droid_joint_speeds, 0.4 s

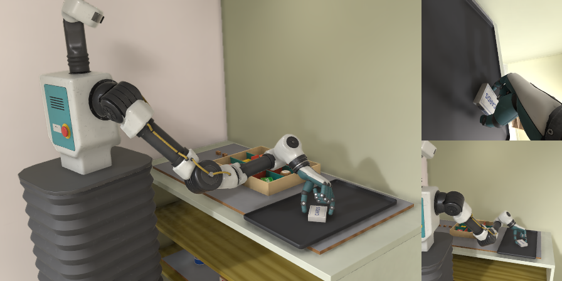R joints 26 29 66 -19 -89 40, 424 -593 36, -43 -22 -88, 45 -89 0, 45, tips 15 6 124, 15 87 126, 7 44 74, -10 40 66, -21 39 60. Torso joints 428. Base. Camera -748 -1301 689, 68 68 -29, 69 -72 -6

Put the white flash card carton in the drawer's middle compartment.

[-0.01, 0.00, 0.02, 0.01, -0.01, 0.00, 0.54, 0.000, 0.007, 0.000, 0.000, -0.005, 0.000, 0.000, 0.000, 0.000, 0.000, 0.000, 0.000, 0.000, 0.000, 0.000, 0.000, 0.000, 0.000, 0.000]
